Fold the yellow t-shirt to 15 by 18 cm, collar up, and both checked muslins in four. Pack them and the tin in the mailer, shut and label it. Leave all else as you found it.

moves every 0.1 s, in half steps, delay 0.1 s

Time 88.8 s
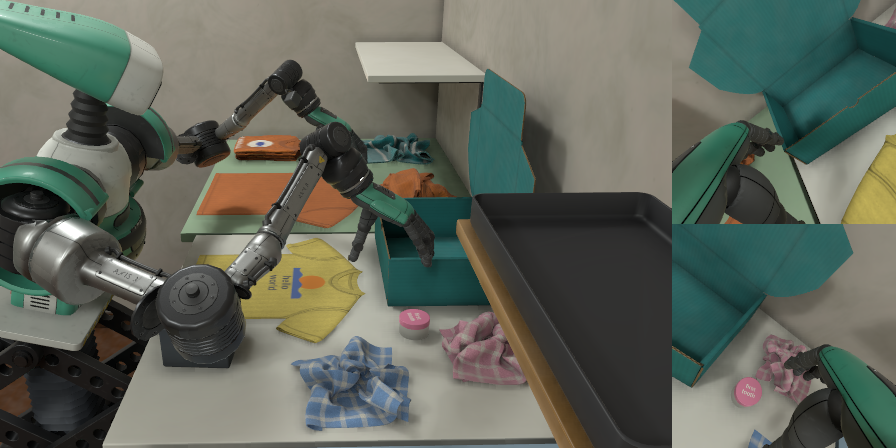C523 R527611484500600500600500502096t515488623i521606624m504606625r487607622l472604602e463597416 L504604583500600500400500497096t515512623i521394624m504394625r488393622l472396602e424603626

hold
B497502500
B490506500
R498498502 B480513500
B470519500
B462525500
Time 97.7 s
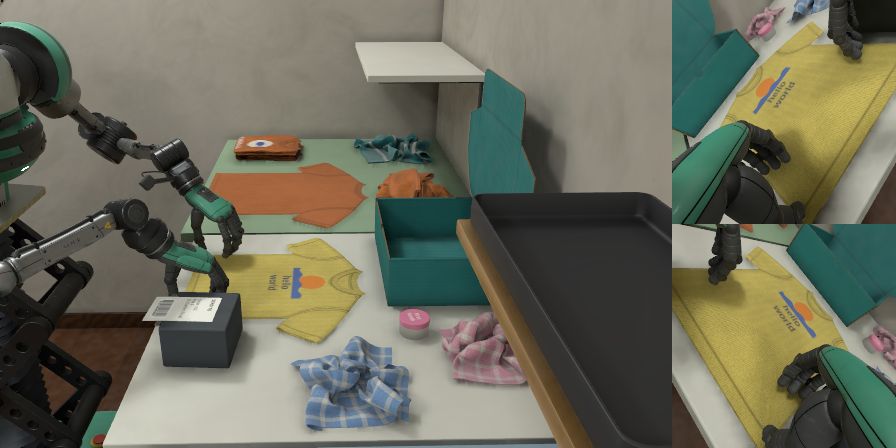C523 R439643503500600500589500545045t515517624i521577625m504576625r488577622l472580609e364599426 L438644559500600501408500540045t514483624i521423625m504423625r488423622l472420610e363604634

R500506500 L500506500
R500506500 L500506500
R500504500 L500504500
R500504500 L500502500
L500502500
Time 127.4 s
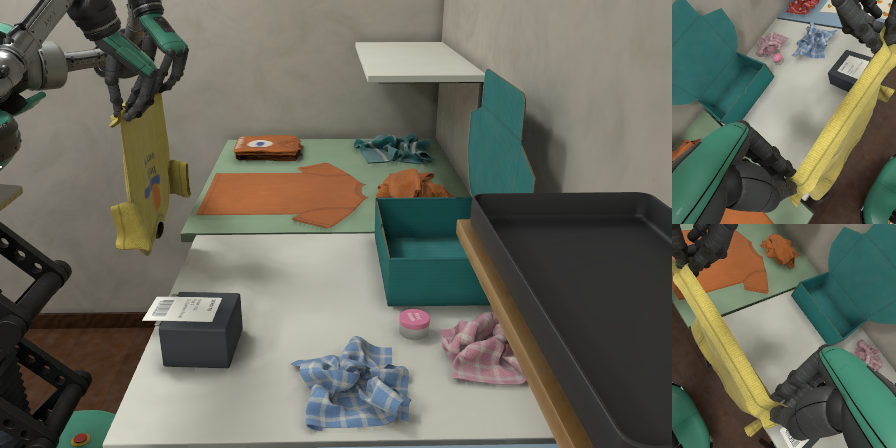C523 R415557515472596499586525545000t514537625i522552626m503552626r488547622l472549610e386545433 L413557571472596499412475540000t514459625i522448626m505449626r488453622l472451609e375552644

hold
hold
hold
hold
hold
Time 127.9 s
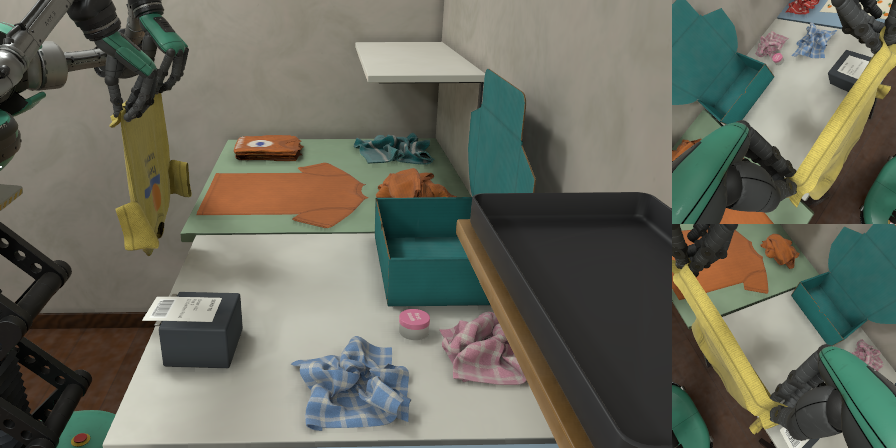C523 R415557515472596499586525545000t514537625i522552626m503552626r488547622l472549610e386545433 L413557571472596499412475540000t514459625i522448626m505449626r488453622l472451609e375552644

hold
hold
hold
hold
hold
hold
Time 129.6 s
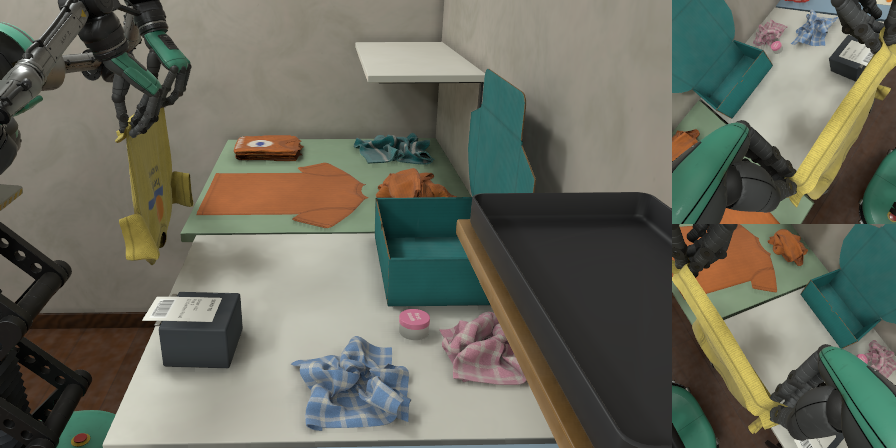C523 R413567524470595499585527545000t514537625i522552626m503552626r488547622l472549610e389548437 L412567579471596499412474540000t514459625i522448626m505449626r488453622l472451609e365556651

R497538516 L499538518
R498540510502500502500 L500540512502500502500
R499540506 L499540506
R502542502500500502500 L499540504500500502500
R502540502500500502500 L499542504500500502500
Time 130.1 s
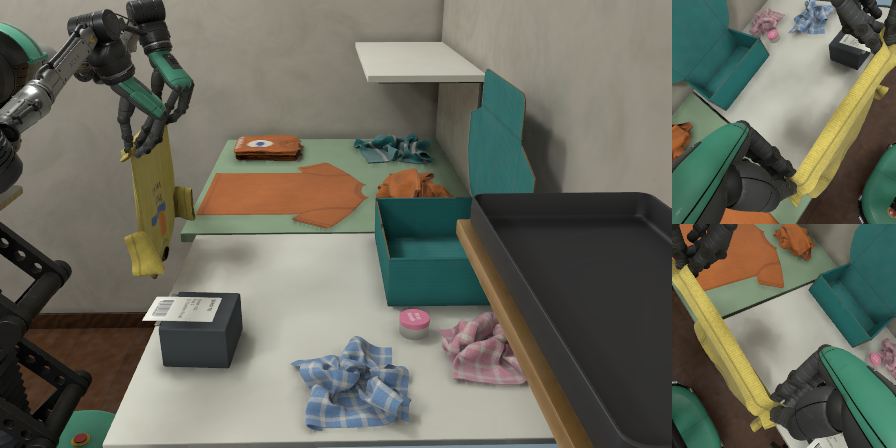C523 R413577527469595499585528545000t514537625i522552626m503552626r488547622l472549610e390553438 L411577583469595499413472540000t514459625i522448626m505449626r488453622l472451609e359558655

R500542502 L501542504500500502500
R500540502500500502500 L502540502500500502500
R502542500 L502540502
R504542501 L500542502500500502500
R502542502502500502500e495512495 L502542502
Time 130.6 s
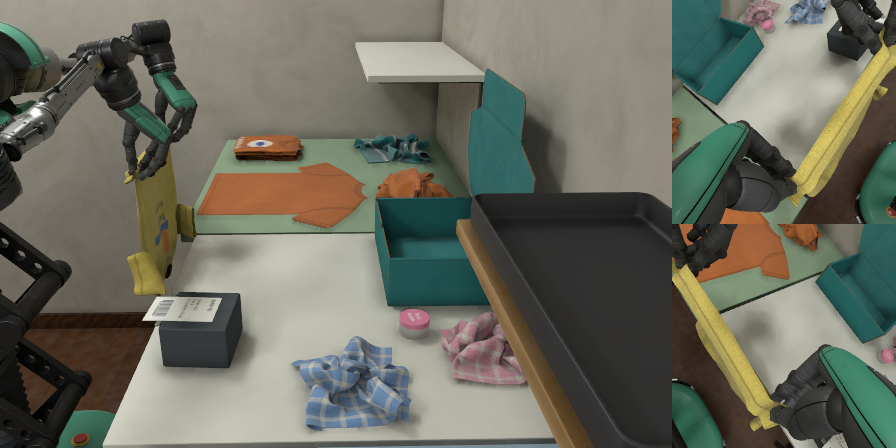C523 R413588528467594499584530545000t514537625i522552626m503552626r488547622l472549610e389558437 L412588583467595499413471540000t514459625i522448626m505449626r488453622l472451609e355560656

R502540500 L502540500500500502500
R505536495 L505538495
R507534487 L507534487
R509526475 L509524475
R511518465 L512516468
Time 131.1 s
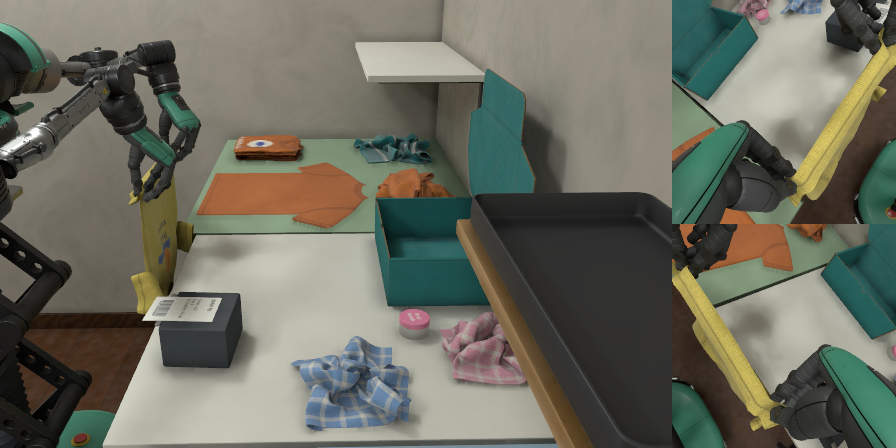C523 R415599527466594499584531545000t514537625i522552626m503552626r488547622l472549610e387562436 L413599582466594499413469540000t514459625i522448626m505449626r488453622l472451609e354563656

R515512462 L515512462e536512481
R517510463500500502500 L515512462
R519510463 L517510465
R521508465 L521508467
R520508469 L522506470
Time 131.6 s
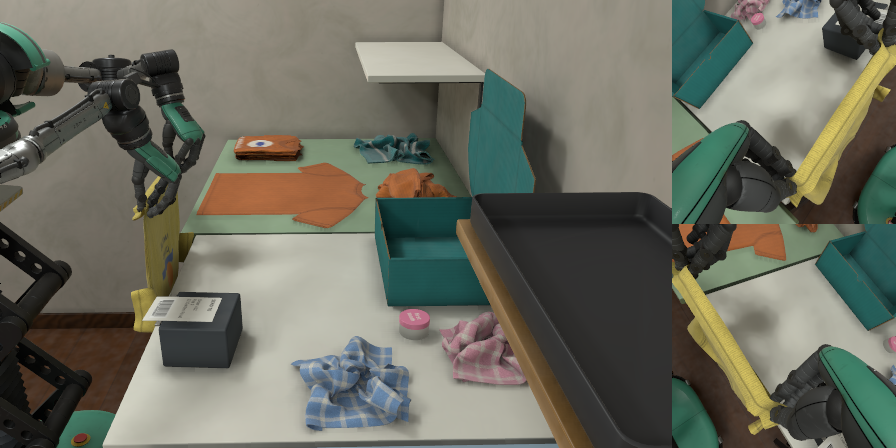C523 R418602518465594499584531545000t514537625i522552626m503552626r488547622l472549610e382563429 L417602573466594499413469540000t514459625i522448626m505449626r488453622l472451609e363567651

R519506473 L519506473
R516504479 L514504478
R513500484 L511502486
L505500493500500500500
R500500498
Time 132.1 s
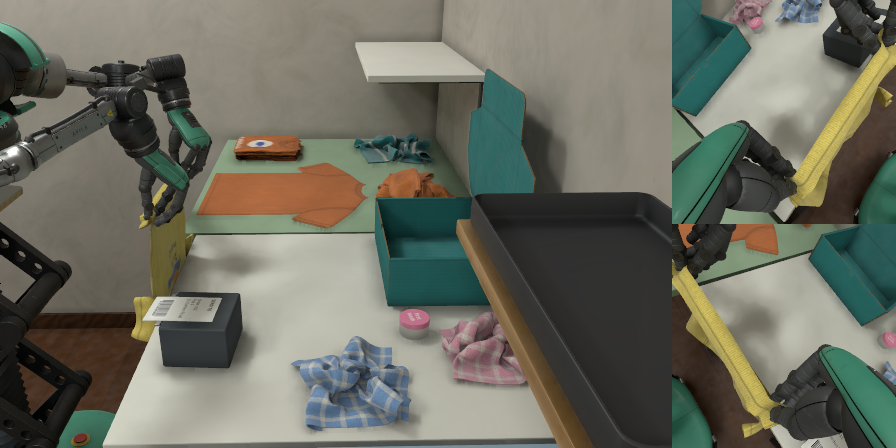C523 R423603511465594499584531545000t514537625i522552626m503552626r488547622l472549610e379563426 L421604566466594499413469540000t514459625i522448626m505449626r488453622l472451609e370570646

L500498500
hold
hold
hold
hold
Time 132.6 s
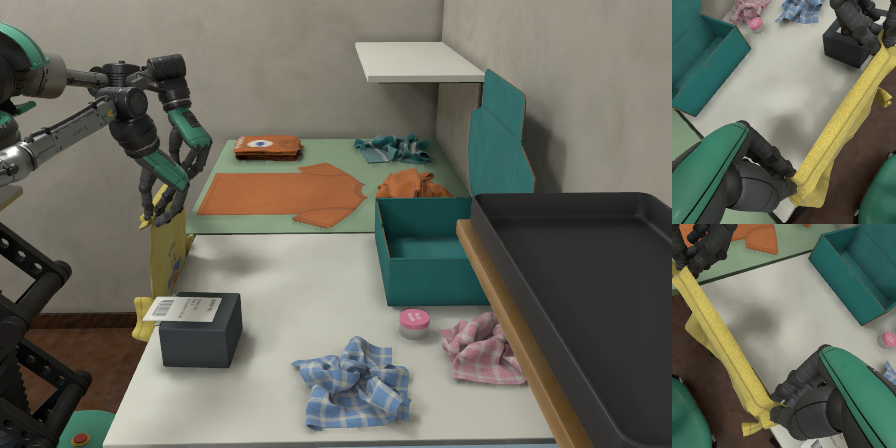C523 R423604511466594499584531545000t514537625i522552626m503552626r488547622l472549610e379564426 L422603566466594499414469540000t514459625i522448626m505449626r488453622l472451609e370570645

hold
hold
hold
hold
hold
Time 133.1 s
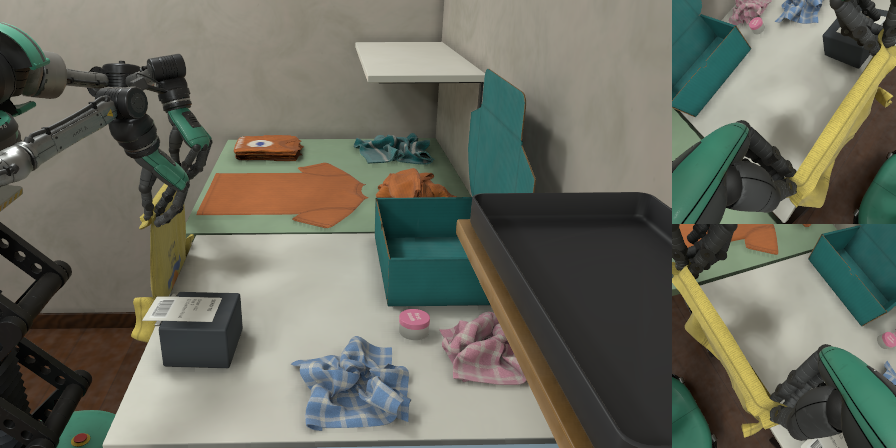C523 R423604511466594499584531545000t514537625i522552626m503552626r488547622l472549610e379563426 L422603566466594499414469540000t514459625i522448626m505449626r488453622l472451609e370570645

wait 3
R510500500 L508500502
R520502500 L520502502
R531504500 L533506500
R538508501 L538508501
R540510502 L540510502
R540510502e513498515 L540510502
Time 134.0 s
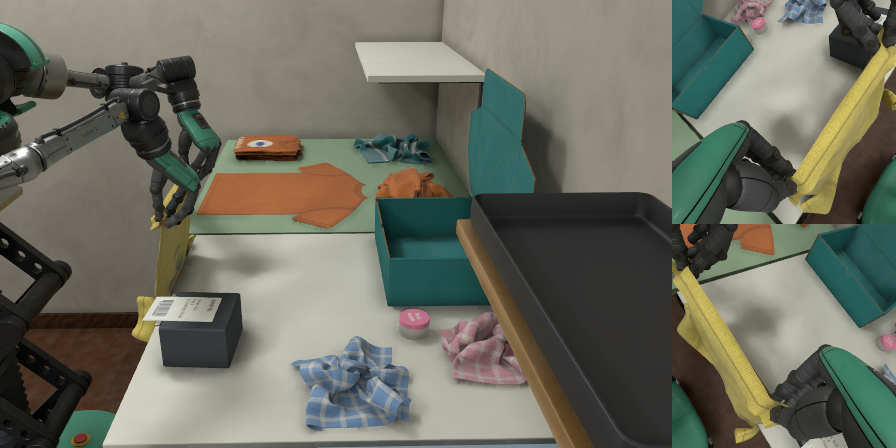C523 R429605511465594499584531545000t514537625i522552626m503552626r488547622l472549610e381564429 L427604566466594499414469540000t514459625i522448626m505449626r488453622l472451609e373571643

R540512502 L540512502
R540512502500500498500 L540514502
R538516501 L538516501
R539516499 L538514501
R536518501 L536516501
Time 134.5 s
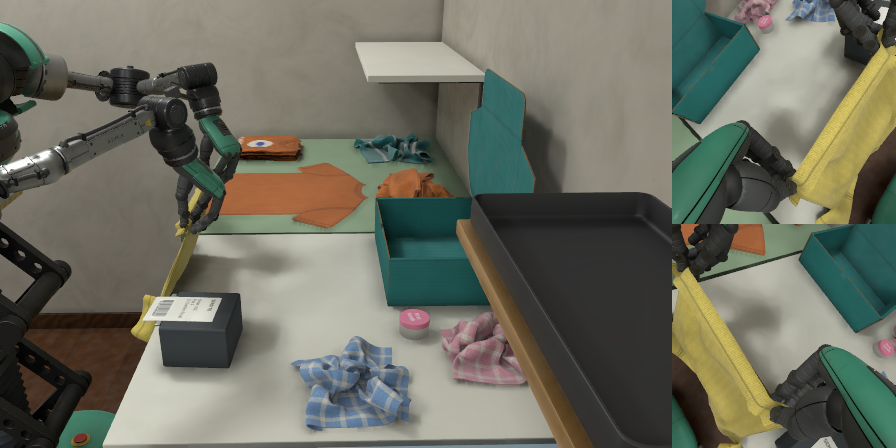C523 R440608512466594499584531545000t514537625i522552626m503552626r488547622l472549610e385565433 L438608567465594499414469540000t514459625i522448626m505449626r488453622l472451609e377572638

R536520501 L536520501
R534522502 L534524502
R532526502 L532526502
R530528504 L530528504
R530528504 L530530504
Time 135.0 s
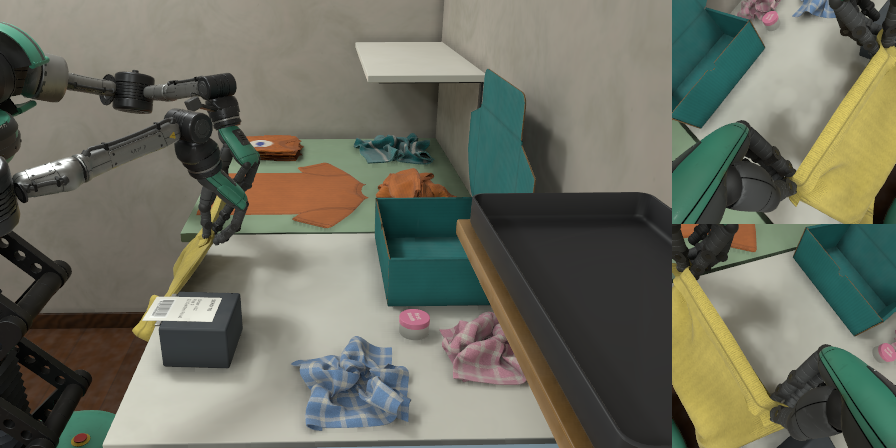C523 R448613512465594499584531545000t514537625i522552626m503552626r488547622l472549610e389567439 L446613567465594499414469540000t514459625i522448626m505449626r488453622l472451609e381574634

R530528504 L529530506
R530530504 L530528504
R530528504 L530528504
R532526504 L530526504
R534522504500500498500 L534524504
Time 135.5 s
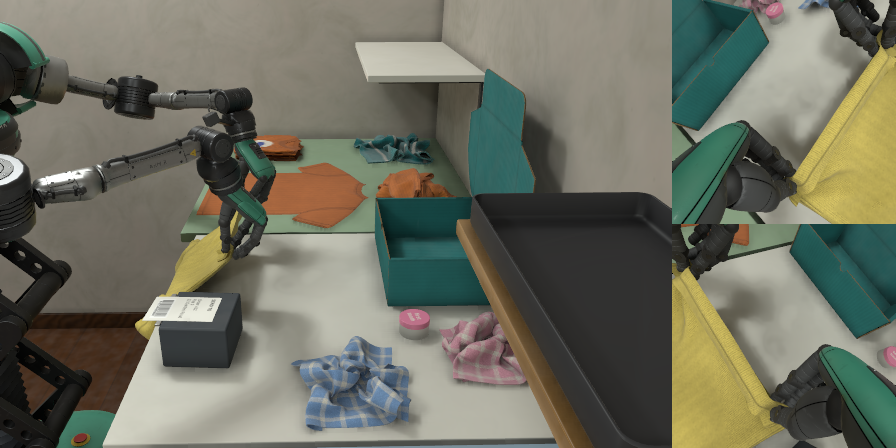C523 R457622513465594499584531545000t514537625i522552626m503552626r488547622l472549610e391570445 L455622568465594499414469540000t514459625i522448626m505449626r488453622l472451609e383576629

R536520505 L536520503500500498500
R536518505500500498500 L538518503
R538518503e512496531 L538516503501500496500
R538516503501500496500 L538516503
R540512504 L538514503501500496500
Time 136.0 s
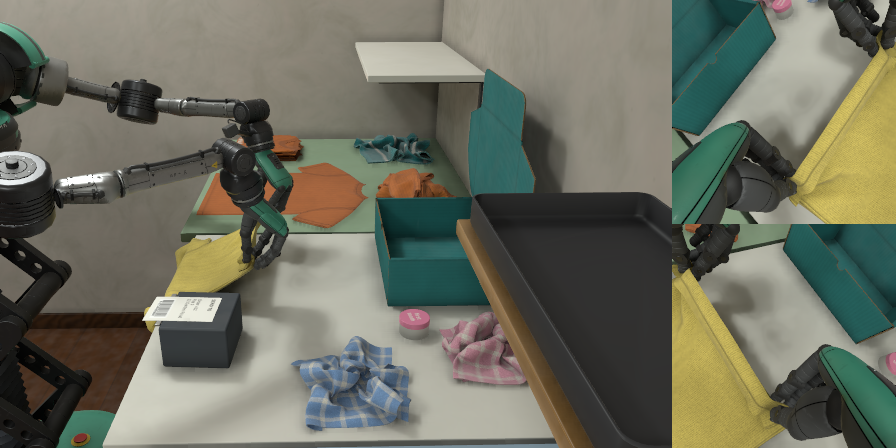C523 R466628514466594499584531545000t514537625i522552626m503552626r488547622l472549610e395571453 L465627569466594499414469540000t514459625i522448626m505449626r488453622l472451609e387577622

R538512503 L538514503
R538512503501500496500 L540512506
R536510505 L538510503499500496500
R534508504 L532506502
R528504503498500498500 L524506503
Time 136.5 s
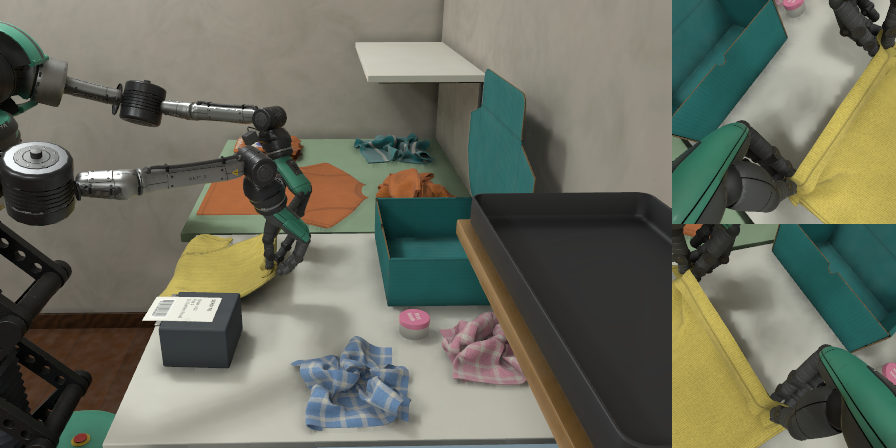C523 R476631515468595499584529545000t514537625i522552626m503552626r488547622l472549610e398571463 L475631570468595499413471540000t514459625i522448626m505449626r488453622l472451609e392576613

R520502502 L518504501
R510500500 L510500502
hold
hold
hold
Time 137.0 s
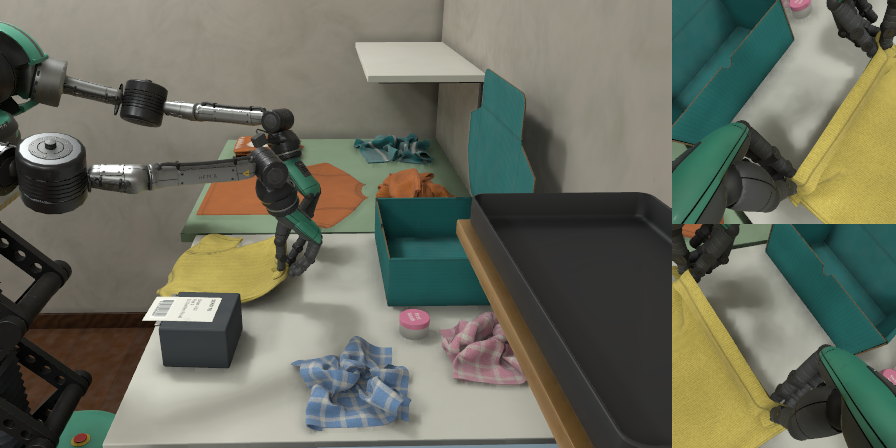C523 R481632515469595499584528545000t514537625i522552626m503552626r488547622l472549610e400570470 L479632571469595499413472540000t514459625i522448626m505449626r488453622l472451609e394574608

hold
L500500500
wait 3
R498500500 L498498500
R494500501 L494500501 B502500500
R490500500 L490500500 B504500500
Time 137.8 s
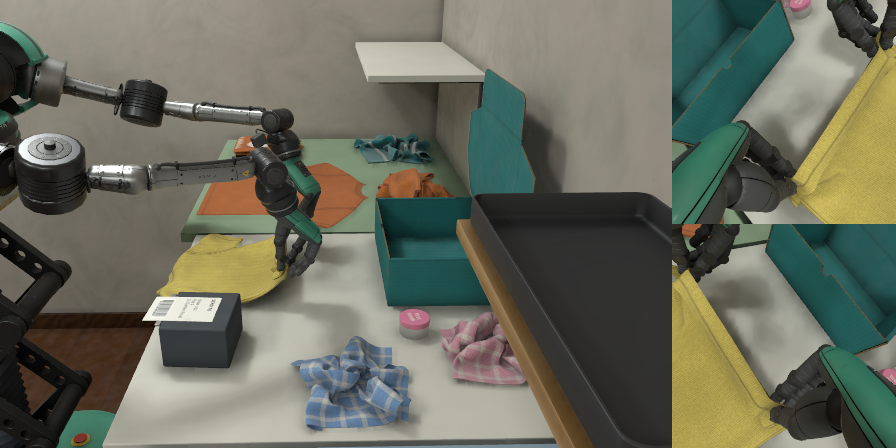C523 R480632515469595499585528545000t514537625i522552626m503552626r488547622l472549610e400570470 L479632571469595499413472540000t514459625i522448626m505449626r488453622l472451609e394575608

R488500500 L488500500 B507500500
R486500499 L486500499e492500523 B508500500
R482500499 L482502501 B510500500
R478500500 L478500500 B511500500
R474500499 L473500501 B512500500
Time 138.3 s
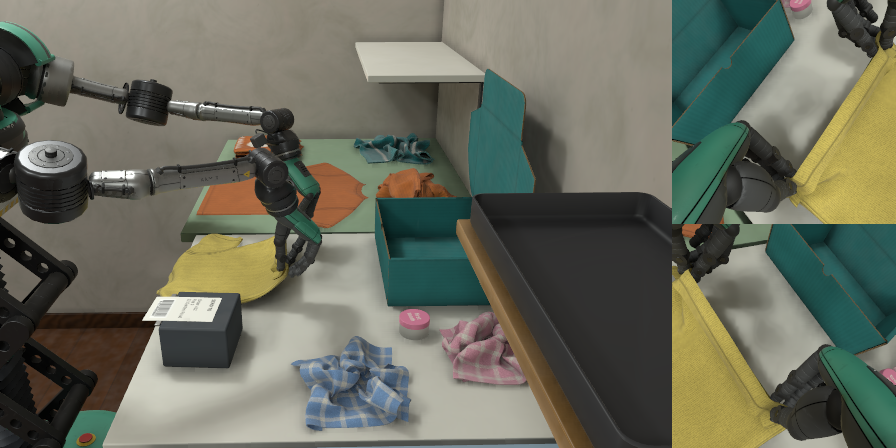C523 R481632515469595499585528545000t514537625i522552626m503552626r488547622l472549610e402571465 L479632571469595499413472540000t514459625i522448626m505449626r488453622l472451609e395575613

R472500499 L473500501 B513500500
R470500498 L471498501 B514500500
R470500498 L469500500 B515500500
R468500498 L467500500 B516500500
R466500498e488498467 L465500499 B517500501
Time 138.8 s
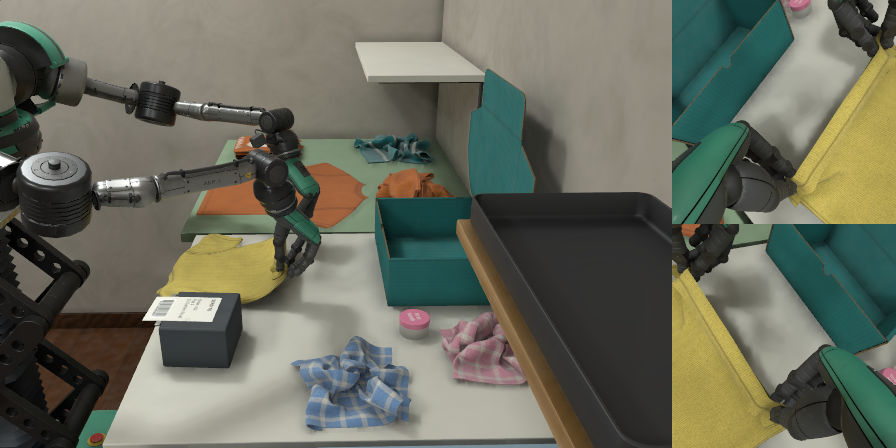C523 R480632515469595499585528545000t514537625i522552626m503552626r488547622l472549610e406573456 L479632571469595499413472540000t514459625i522448626m505449626r488453622l472451609e398578621

R465500499 L465500499 B517500501
R465498499 L465500499 B517500500
R464500499 L465498499 B517500500
R466500498 L465498499 B517500500
R468500498 L467498500 B516500500
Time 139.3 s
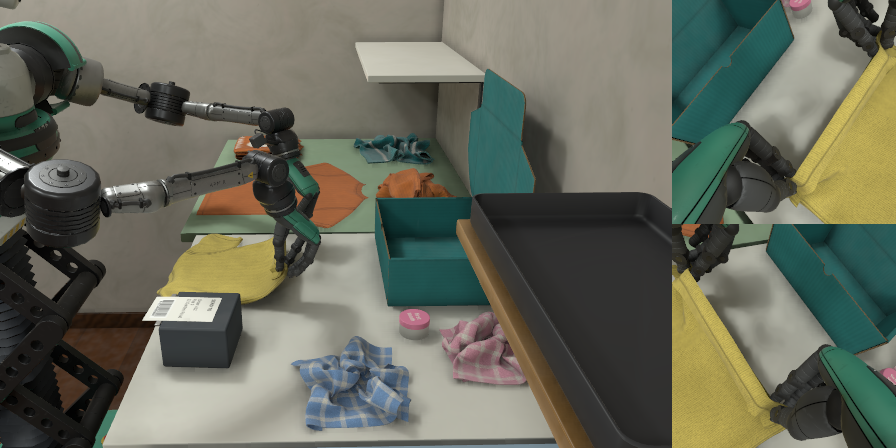C523 R480632516469595499585528545000t514537625i522552626m503552626r488547622l472549610e412573449 L478632571469595499412472540000t514459625i522448626m505449626r488453622l472451609e402579628

R468500498 L467500500 B516500500
R470500498 L469500500 B515500500
R472498499 L471498501 B514500500
R474498499 L474500499 B513500500
R476498499 L476500499 B512500500
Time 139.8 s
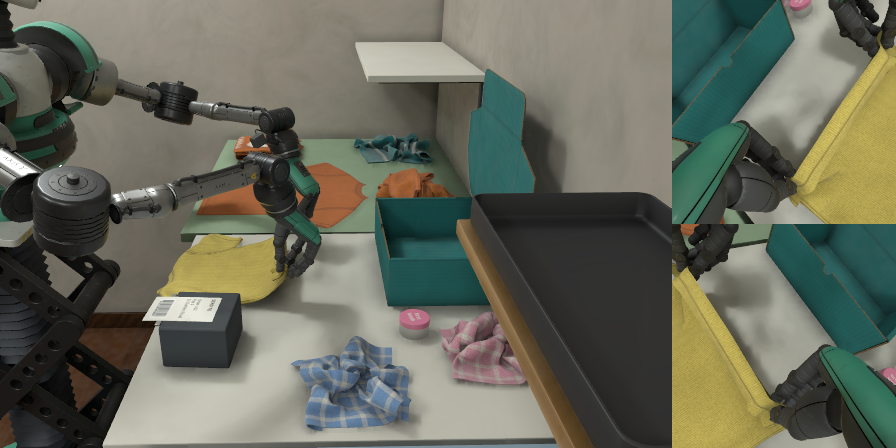C523 R480632515469595499585528545000t514537625i522552626m503552626r488547622l472549610e416574443 L479632571469595499412472540000t514459625i522448626m505449626r488453622l472451609e405580633

R480500498 L478498500 B510500500
R482500499 L482498501 B508500500
R484498501 L485498501e496494509 B507500500
R488498500 L488498500e497494507 B506500500
R492500498 Le497496504 B504500500
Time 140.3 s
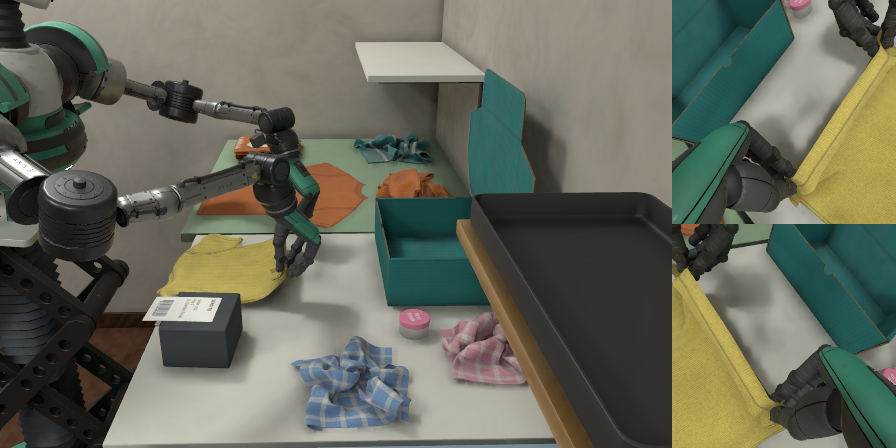C523 R480632516469595499585528545000t514537625i522552626m503552626r488547622l472549610e419574440 L479632571469595499413472540000t514459625i522448626m505449626r488453622l472451609e408580637

L496500499
hold
hold
hold
hold
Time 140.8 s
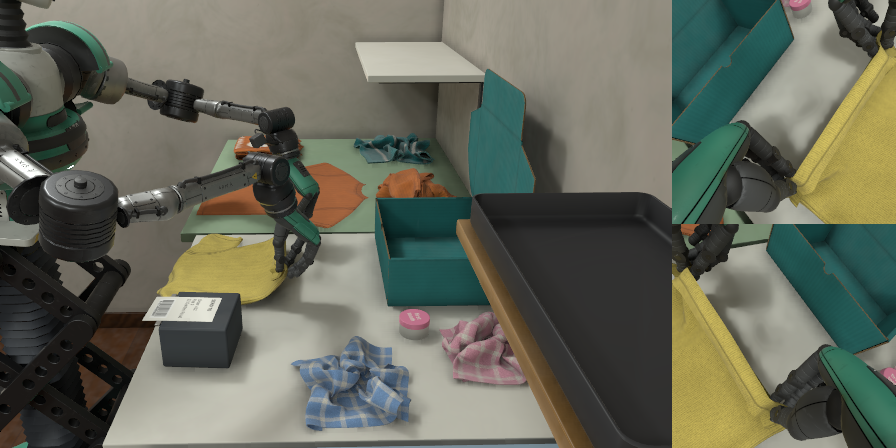C523 R480632516469595499585528545000t514537625i522552626m503552626r488547622l472549610e420574440 L478632571469595499413472540000t514459625i522448626m505449626r488453622l472451609e409580637

R502500500 L502500500
R508500500 L508500500
R518502499 L518502501500500498500
R528506501500500498500 L528506501
R535510501 L535510501500500498500
